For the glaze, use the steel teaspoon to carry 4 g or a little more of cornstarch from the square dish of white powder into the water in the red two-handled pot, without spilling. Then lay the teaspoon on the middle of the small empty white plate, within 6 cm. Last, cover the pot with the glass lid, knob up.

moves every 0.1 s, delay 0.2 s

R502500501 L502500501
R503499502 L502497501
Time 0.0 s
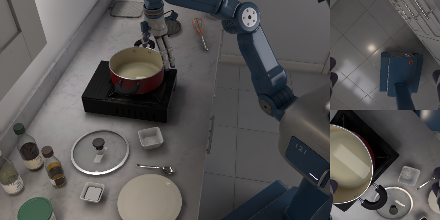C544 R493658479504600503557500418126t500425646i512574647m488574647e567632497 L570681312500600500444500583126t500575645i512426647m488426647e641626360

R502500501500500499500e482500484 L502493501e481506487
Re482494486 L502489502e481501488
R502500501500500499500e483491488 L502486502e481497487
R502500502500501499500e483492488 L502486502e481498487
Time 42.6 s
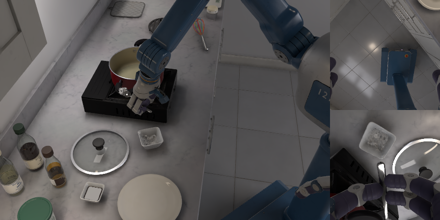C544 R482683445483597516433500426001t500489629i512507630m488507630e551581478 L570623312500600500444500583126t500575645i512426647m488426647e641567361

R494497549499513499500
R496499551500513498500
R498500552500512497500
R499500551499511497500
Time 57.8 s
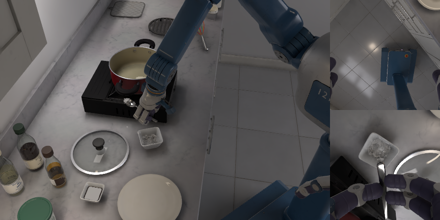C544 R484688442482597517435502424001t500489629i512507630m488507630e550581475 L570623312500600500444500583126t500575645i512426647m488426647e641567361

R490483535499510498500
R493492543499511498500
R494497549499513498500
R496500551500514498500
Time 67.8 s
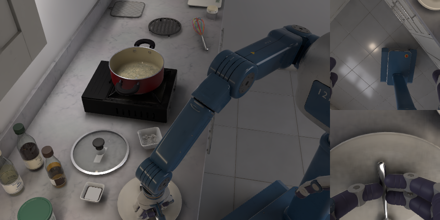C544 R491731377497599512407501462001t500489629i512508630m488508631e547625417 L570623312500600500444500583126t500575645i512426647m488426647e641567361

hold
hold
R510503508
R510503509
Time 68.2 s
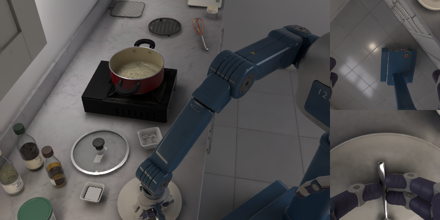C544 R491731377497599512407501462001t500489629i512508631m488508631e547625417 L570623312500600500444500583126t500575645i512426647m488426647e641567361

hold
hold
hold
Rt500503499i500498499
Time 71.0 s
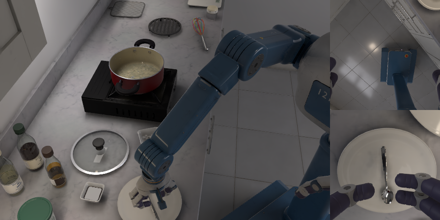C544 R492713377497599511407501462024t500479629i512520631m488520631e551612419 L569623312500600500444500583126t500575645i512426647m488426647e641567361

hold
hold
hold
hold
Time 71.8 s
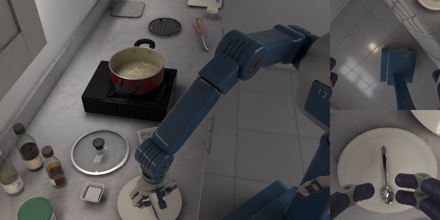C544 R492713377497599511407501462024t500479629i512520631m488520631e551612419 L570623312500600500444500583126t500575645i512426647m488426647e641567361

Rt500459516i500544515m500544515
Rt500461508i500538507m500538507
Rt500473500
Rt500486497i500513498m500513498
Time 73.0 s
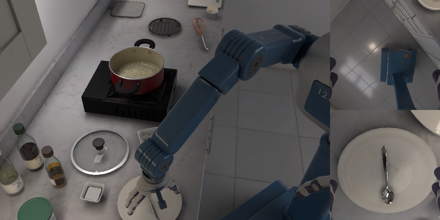C544 R492713377497599511407501462126t500425646i512574647m488574647e551612419 L570623312500600500444500583126t500575645i512426647m488426647e641567361

hold
hold
hold
hold
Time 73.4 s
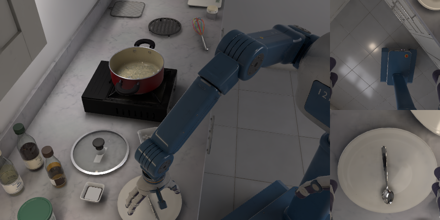C544 R492713377497599511407501462126t500425646i512574647m488574647e551612419 L570623312500600500444500583126t500575645i512426647m488426647e641567361

hold
hold
hold
hold
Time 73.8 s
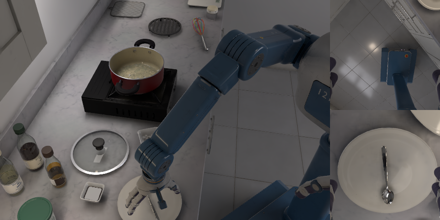C544 R492713377497599511407501462126t500425646i512574647m488574647e551612419 L570623312500600500444500583126t500575645i512426647m488426647e641567361

hold
hold
hold
hold
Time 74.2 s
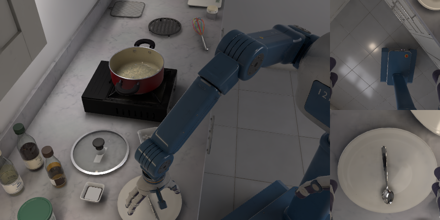C544 R492713377497599511407501462126t500425646i512574647m488574647e551612419 L570623312500600500444500583126t500575645i512426647m488426647e641567361

hold
hold
hold
hold
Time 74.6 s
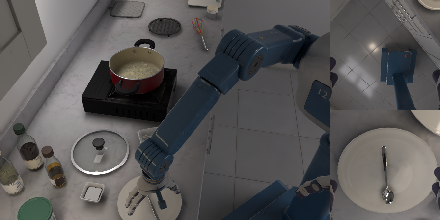C544 R492713377497599511407501462126t500425646i512574647m488574647e551612419 L570623312500600500444500583126t500575645i512426647m488426647e641567361

hold
hold
hold
hold
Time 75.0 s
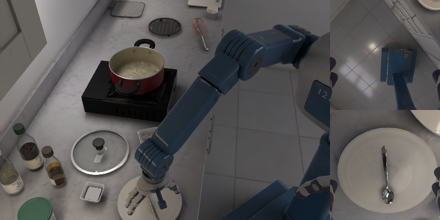C544 R492713377497599511407501462126t500425646i512574647m488574647e551612419 L570623312500600500444500583126t500575645i512426647m488426647e641567361

hold
hold
hold
hold
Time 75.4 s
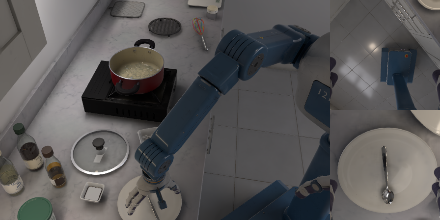C544 R492713377497599511407501462126t500425646i512574647m488574647e551612419 L570623312500600500444500583126t500575645i512426647m488426647e641567361

hold
hold
hold
hold
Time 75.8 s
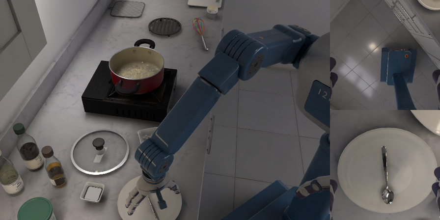C544 R492713377497599511407501462126t500425646i512574647m488574647e551612419 L570623312500600500444500583126t500575645i512426647m488426647e641567361

hold
hold
hold
hold
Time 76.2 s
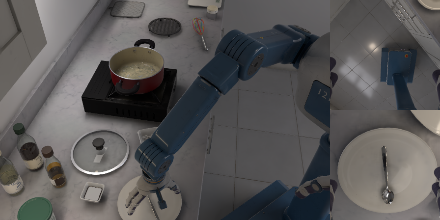C544 R492713377497599511407501462126t500425646i512574647m488574647e551612419 L570623312500600500444500583126t500575645i512426647m488426647e641567361

hold
hold
hold
hold
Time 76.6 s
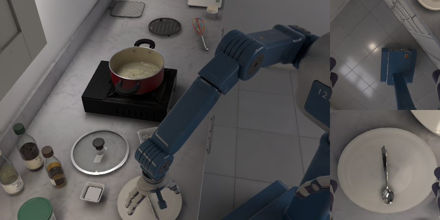C544 R492713377497599511407501462126t500425646i512574647m488574647e551612419 L570623312500600500444500583126t500575645i512426647m488426647e641567361

hold
hold
hold
hold
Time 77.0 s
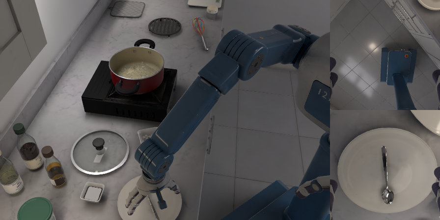C544 R492713377497599511407501462126t500425646i512574647m488574647e551612419 L570623312500600500444500583126t500575645i512426647m488426647e641567361

hold
hold
hold
hold
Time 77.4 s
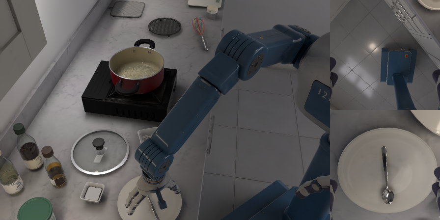C544 R492713377497599511407501462126t500425646i512574647m488574647e551612419 L570623312500600500444500583126t500575645i512426647m488426647e641567361

hold
hold
hold
hold
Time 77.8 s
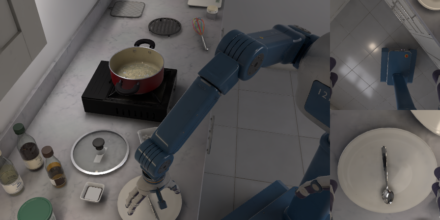C544 R492713377497599511407501462126t500425646i512574647m488574647e551612419 L570623312500600500444500583126t500575645i512426647m488426647e641567361

hold
hold
hold
hold
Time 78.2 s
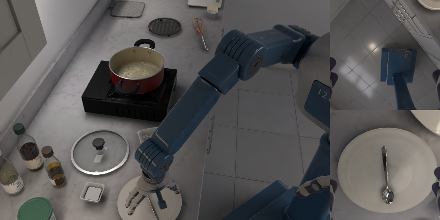C544 R492713377497599511407501462126t500425646i512574647m488574647e551612419 L570623312500600500444500583126t500575645i512426647m488426647e641567361

hold
hold
hold
hold
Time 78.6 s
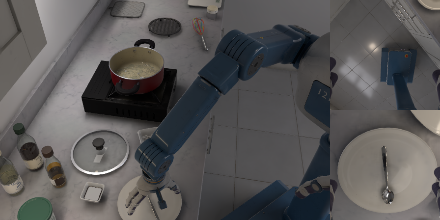C544 R492713377497599511407501462126t500425646i512574647m488574647e551612419 L570623312500600500444500583126t500575645i512426647m488426647e641567361

hold
hold
hold
hold
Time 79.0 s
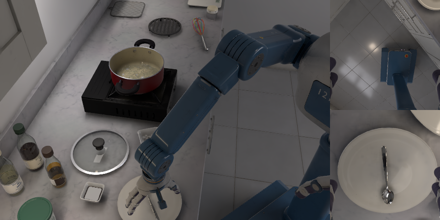C544 R492713377497599511407501462126t500425646i512574647m488574647e551612419 L570623312500600500444500583126t500575645i512426647m488426647e641567361

hold
hold
hold
hold
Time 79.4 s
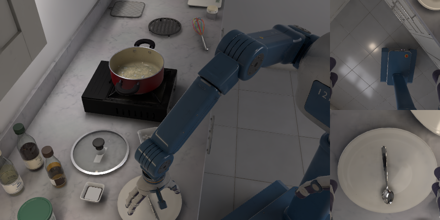C544 R492713377497599511407501462126t500425646i512574647m488574647e551612419 L570623312500600500444500583126t500575645i512426647m488426647e641567361

hold
hold
hold
hold
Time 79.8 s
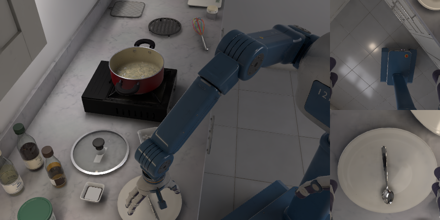C544 R492713377497599511407501462126t500425646i512574647m488574647e551612419 L570623312500600500444500583126t500575645i512426647m488426647e641567361

hold
hold
hold
hold
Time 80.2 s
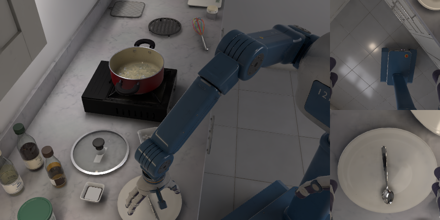C544 R492713377497599511407501462126t500425646i512574647m488574647e551612419 L570623312500600500444500583126t500575645i512426647m488426647e641567361

hold
hold
hold
hold
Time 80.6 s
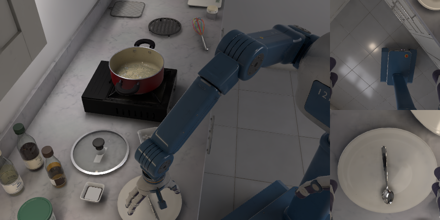C544 R492713377497599511407501462126t500425646i512574647m488574647e551612419 L570623312500600500444500583126t500575645i512426647m488426647e641567361

hold
hold
hold
hold
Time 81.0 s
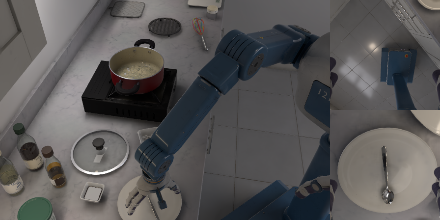C544 R492713377497599511407501462126t500425646i512574647m488574647e551612419 L570623312500600500444500583126t500575645i512426647m488426647e641567361

hold
hold
R502500508501498499500t500508500i500491500m500492500
R497500513501497500500t500512500i500488500m500488500
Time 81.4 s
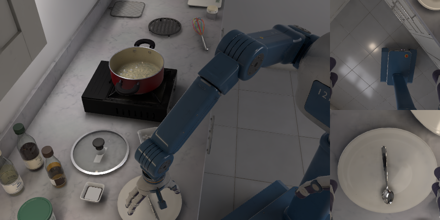C544 R492713377497599511407501462126t500425646i512574647m488574647e551612419 L570623312500600500444500583126t500575645i512426647m488426647e641567361

R491499520502495501500t500511499i500490499m500489499
R486498526502493501500t500509499i500490499m500490499
R480497534503490501500t500507500i500489500m500489500
R477497539503489502500t500506500i500488500m500488500
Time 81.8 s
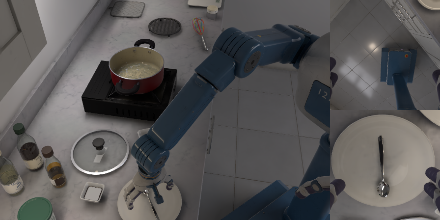C544 R486713383494599513410501456105t500438645i512560647m488560647e548611422 L570623312500600500444500583126t500575645i512426647m488426647e641567361

R475496541504488503500t500506500i500488500m500488500
R473496541504487503500t500506500i500488500m500488500
R472495541504487503500t500507500i500495500m500495500
R472495541503487503500t500508500i500495500m500495500
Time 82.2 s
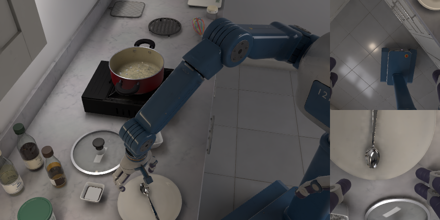C544 R474711399489598515419500441082t500446646i512546647m488545647e542609431 L570623312500600500444500583126t500575645i512426647m488426647e641567361

R473494541503488503500t500509500i500496500
R473494542504489503500t500501500i500499500m500499500
R473494542504490503500t500501500i500496500m500496500
R474495540503491503500t500502500i500499500m500499500
